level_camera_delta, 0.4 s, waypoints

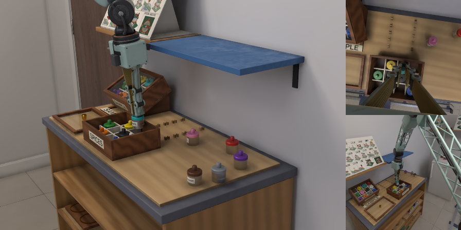R -141 523 1602, 8 99 6, 53 0 -85, 12. Base. Camera 1480, -1 33 95, 100 4 0

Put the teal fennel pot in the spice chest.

R498549500500500499510 B500500500
